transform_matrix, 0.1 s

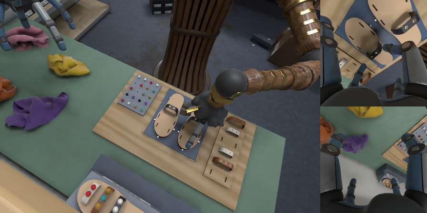R 555 -608 350, 28 1 -96, 47 87 14, 195, tips 0 -110 179, 109 0 179, 0 109 179, -109 0 179. L 687 7 118, 0 -1 -100, -34 -94 1, 78, tips 0 49 179, 137 0 165, -1 -49 179, -136 0 166. Camera 945 -174 743, -42 0 -91, -13 99 6
right matrix: -0.837 0.471 0.279 0.555 0.492 0.871 0.008 -0.608 -0.239 0.144 -0.960 0.350; gripper: 0.195; thumb: 0.000 -0.110 0.179; index: 0.109 0.000 0.179; middle: 0.000 0.109 0.179; ring: -0.109 0.000 0.179
left matrix: 0.939 -0.343 -0.004 0.687 -0.343 -0.939 -0.007 0.007 -0.001 0.008 -1.000 0.118; gripper: 0.078; thumb: 0.000 0.049 0.179; index: 0.137 0.000 0.165; middle: -0.001 -0.049 0.179; ring: -0.136 0.000 0.166

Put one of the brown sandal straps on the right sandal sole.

right matrix: -0.837 0.471 0.278 0.555 0.492 0.871 0.008 -0.607 -0.238 0.144 -0.960 0.350
left matrix: 0.939 -0.342 -0.006 0.698 -0.343 -0.939 -0.006 0.016 -0.004 0.008 -1.000 0.128; gripper: 0.091; thumb: 0.000 0.055 0.179; index: 0.144 0.000 0.160; middle: -0.001 -0.056 0.179; ring: -0.145 0.000 0.158
